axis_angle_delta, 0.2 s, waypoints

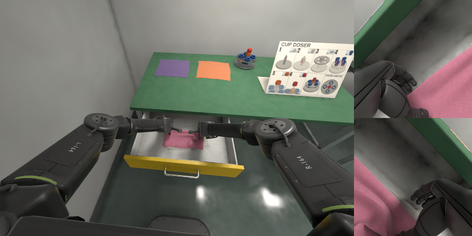R 610 -90 739, 0 0 -100, 100 0 0, 64, tips 13 1 105, 18 77 106, 3 78 106, -11 78 103, -24 79 90. L 614 91 740, 0 1 -100, -100 0 0, 43, tips 13 -11 104, 18 -67 105, 3 -66 106, -10 -64 102, -24 -68 92. Base. Head 5 50. Camera 132 7 1440, 64 6 -77, 9 -100 0

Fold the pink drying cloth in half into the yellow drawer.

right position: -0.2 0.0 -0.1; gripper: 6.5; thumb: 0.0 -0.1 0.0; index: 0.0 0.2 0.0; middle: 0.0 0.0 0.0; ring: 0.0 0.1 -0.1; little: 0.1 0.1 0.0
left position: -0.1 0.0 0.2; gripper: 4.4; thumb: 0.0 0.0 0.0; index: 0.0 -0.1 0.0; middle: 0.0 -0.1 0.0; ring: 0.0 -0.4 0.0; little: 0.1 -0.2 0.0
base: 0.0 0.0 0.0
